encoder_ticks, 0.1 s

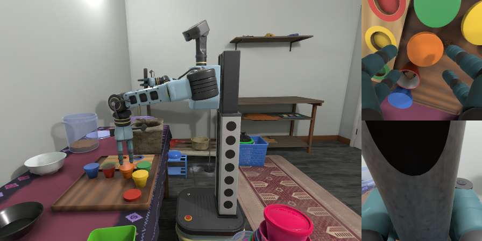R joints -39 69 46 133 52 -19 118, 523 -322 1077, 95 31 -5, 31 -95 0, 0, tips 19 12 115, 19 -17 84, -19 -20 80, -19 10 103. L joints 96 95 -107 111 89 -76 -52, 380 439 806, 4 -7 -100, -38 92 -8, 58, tips 19 37 131, 19 -37 131, -19 -37 131, -19 37 131. Torso joints 604. Base. Camera 118 1118 1106, 5 -97 -22, -100 -5 -2
1600,2832,2571,3558,2639,1830,3389,0,19,12,115,19,-17,84,-19,-20,80,-19,10,103,3138,3129,828,3306,3059,1181,1456,58,19,37,131,19,-37,131,-19,-37,131,-19,37,131,604,0,0,2048

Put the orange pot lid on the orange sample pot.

1593,2844,2591,3560,2661,1807,3384,0,19,25,104,19,-21,85,-19,-23,84,-19,18,92,3132,3148,823,3289,3089,1206,1349,59,19,37,131,19,-38,131,-19,-38,131,-19,37,131,605,0,0,2048
